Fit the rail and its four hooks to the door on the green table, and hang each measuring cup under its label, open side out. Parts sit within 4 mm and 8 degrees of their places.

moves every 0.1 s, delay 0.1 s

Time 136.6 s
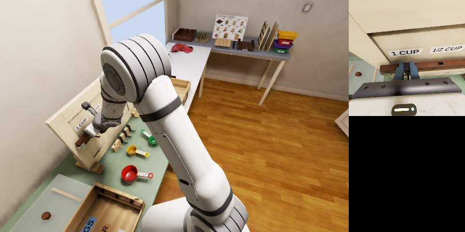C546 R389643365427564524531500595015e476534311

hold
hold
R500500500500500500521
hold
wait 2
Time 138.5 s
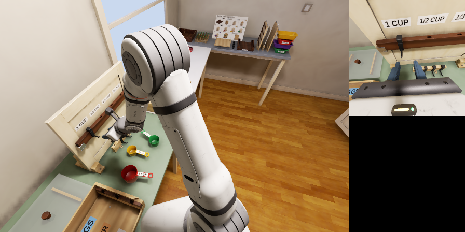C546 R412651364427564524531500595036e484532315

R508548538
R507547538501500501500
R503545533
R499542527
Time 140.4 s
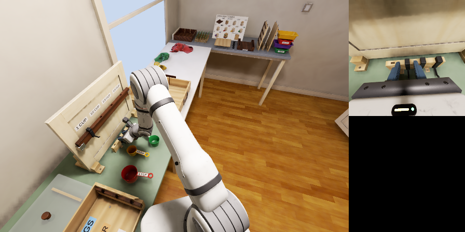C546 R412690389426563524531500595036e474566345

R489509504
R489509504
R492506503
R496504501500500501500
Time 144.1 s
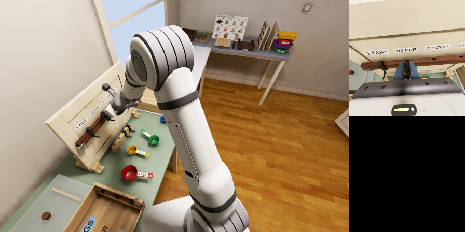C546 R405635385426562525531500595015e487532318

hold
hold
R498500500
R496501501
R495501502
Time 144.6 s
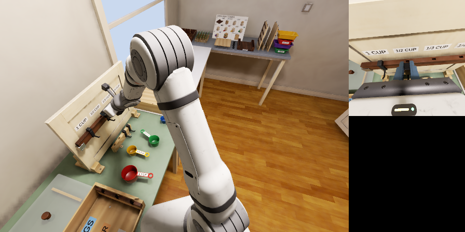C546 R404635385426562525531500595015e486532318

R495501503
R495500502
R495500502
R495500502
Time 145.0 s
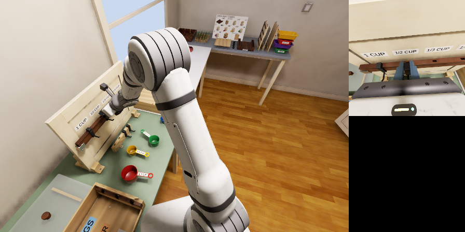C546 R402635386426562524531500595015e485533318

R495500502
R494500501
R494500501
R495501501
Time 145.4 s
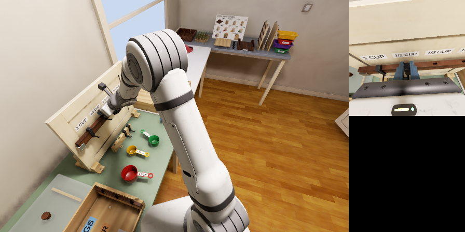C546 R399635387426562525531500595015e483534319

R495501502
R496501502
R497501501
R498503500
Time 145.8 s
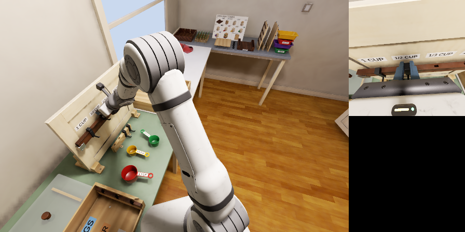C546 R398636388426562525531500595015e482535320

R499504500
R500505500
R500506500
R500507500
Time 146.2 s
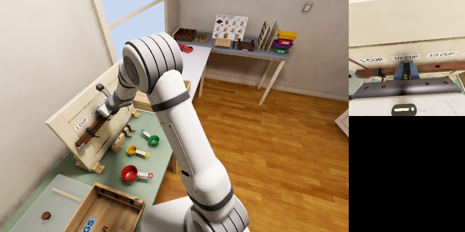C546 R397637388425562525531500595015e481536321

R501506499
R501505499
R501506498
R501506499
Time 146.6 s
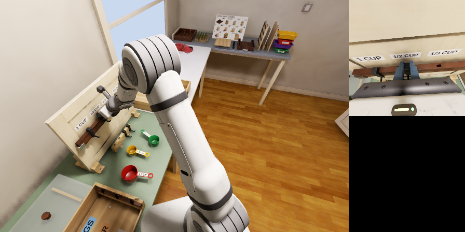C546 R397640388426562525531500595015e481537322

R501506499
R501506499
R501507499
R501506499
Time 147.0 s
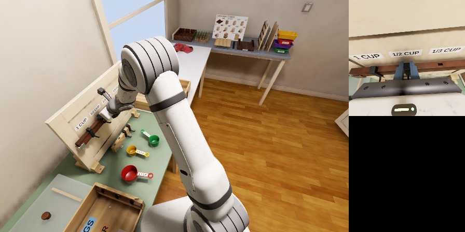C546 R397643388426562525531500595015e480539323

R500500500500500500500
R501500500
hold
hold
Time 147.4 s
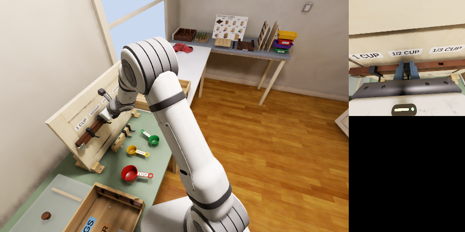C546 R397643388425562525531500595015e480539323

hold
hold
R501500500500500499521
hold
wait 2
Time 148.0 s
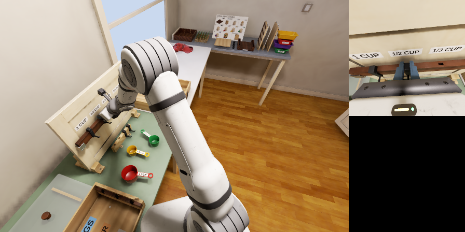C546 R397643388426562525531500595015e480539323

hold
hold
hold
R500499499
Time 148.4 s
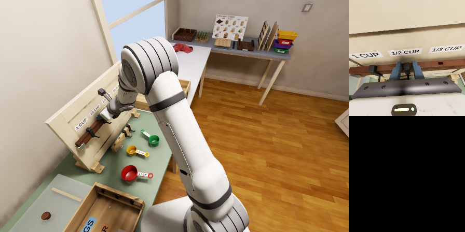C546 R397643388426562525531500595036e480538323

hold
R503499499
R506498498
R517497495
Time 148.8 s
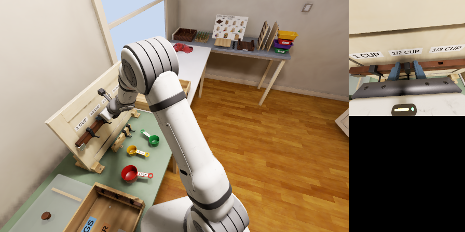C546 R397643388426562525531500595036e480538323

R529498491
R540503490
R545510492
R538520503500500501500
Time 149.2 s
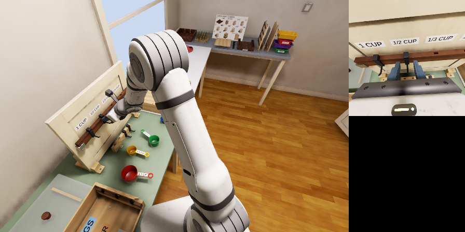C546 R411643384426562525531500595036e488534321

R526531516500500502500
R516541529500499502500
R510546537501500503500
R508547539501500503500
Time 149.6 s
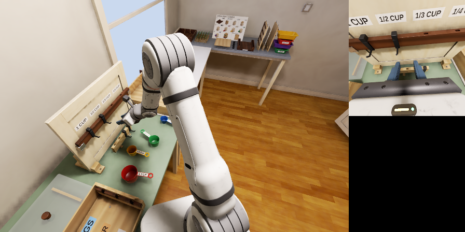C546 R422657392424560524531500595036e488545336

R507547538501500502500
R504545535501500502500
R501544529
R497538519500501501500
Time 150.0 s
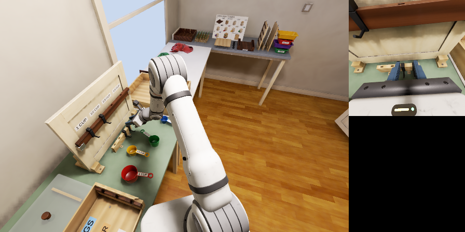C546 R424677407422557525530500595036e487565351

R493531510
R493520504
R496511502501500500500
R498504501
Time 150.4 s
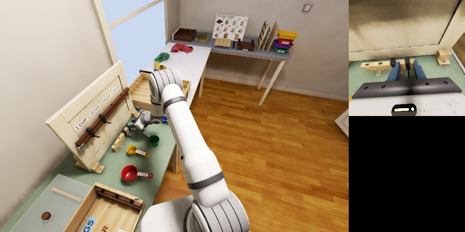C546 R422689412422557525531500595036e485574356

hold
hold
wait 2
R499500500
R497501501
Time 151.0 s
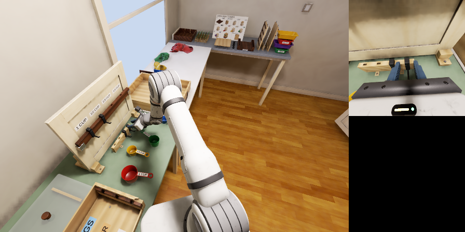C546 R421690412422556526531500595036e484574356

R493504502
R488507503
R486509504
R487508504
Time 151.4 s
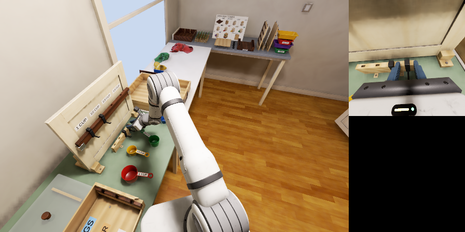C546 R418691413422556526531500595036e483577356

R491505503
R495503501
hold
hold
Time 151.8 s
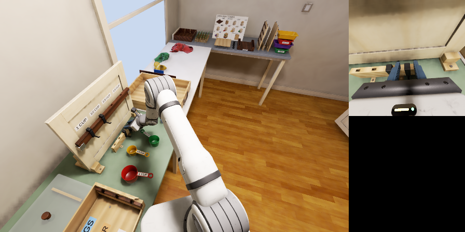C546 R414694414421556525531500595036e480580356

R501500500500500500464
hold
R500500500
hold
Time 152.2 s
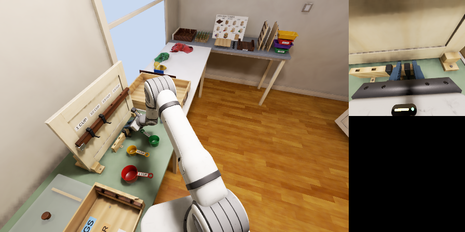C546 R414694414421556525531500595021e480580356

hold
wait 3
R500498500
R500495500
R500487500
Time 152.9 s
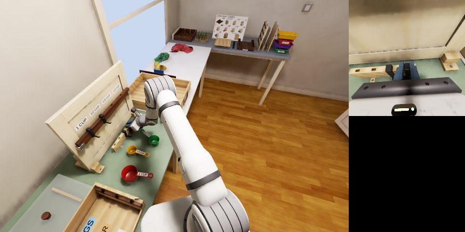C546 R414694414422557525531500595015e480580356

R500479501
R501469504
R503460508
R506451514
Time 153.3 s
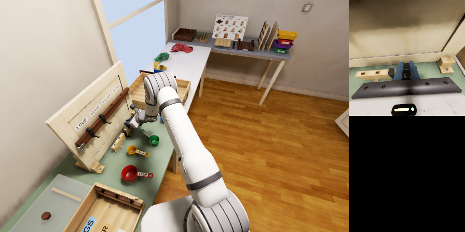C546 R415683415422557526531500595015e483571353

R509445519
R510441522
R511441522
R509442521
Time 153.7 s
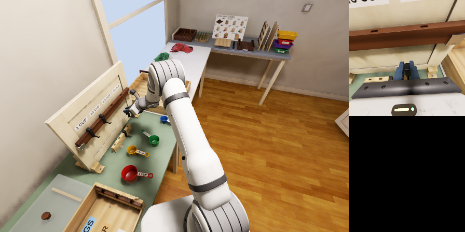C546 R418660424422556526531500595015e489558348

R508446518
R504455513
R500466508
R498480504
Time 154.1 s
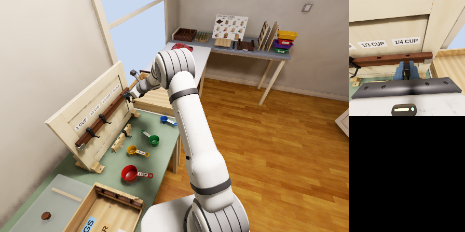C546 R421639431421556526531500595015e493551344

R499490501
hold
hold
hold
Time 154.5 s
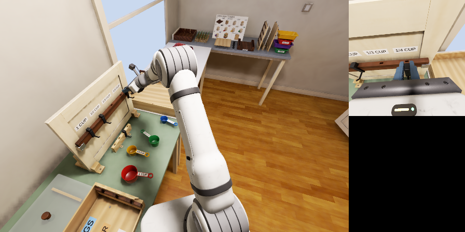C546 R420635431421556526531500595015e493550343

hold
hold
R498499500
R496500501499500500500
R495500501
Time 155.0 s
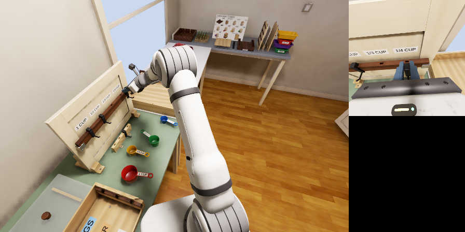C546 R420635431421556526531500595015e493550343

R494500501500500500500
R494500501
R494500501
R495500501
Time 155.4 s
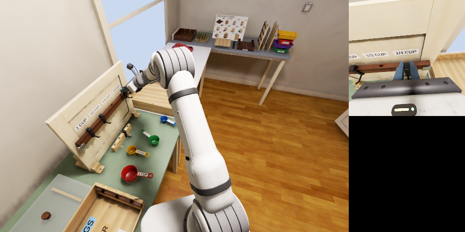C546 R417635432421556526531500595015e492551344

R495500501
R495500502
R495500502
R495500502
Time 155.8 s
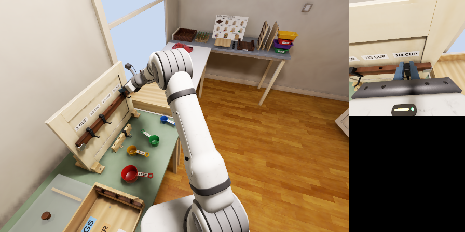C546 R415635433421556525531500595015e491553344

R494499501
R494500501
R495501502
R496502502
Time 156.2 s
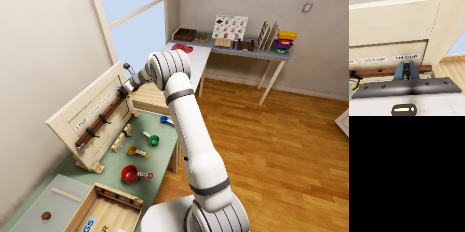C546 R413635434421556526531500595015e489554345

R497502501
R498503500
R499503500
R500504500
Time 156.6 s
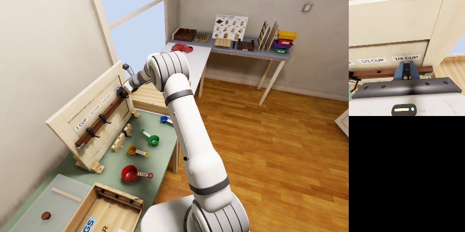C546 R412637434421556526531500595015e489555345

R500505500
R500506499
R500506499
R500505499
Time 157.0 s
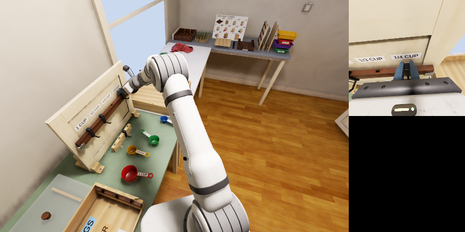C546 R411639434421556526531500595015e488556346

R501505500
R501506500
R501506500
R501506499
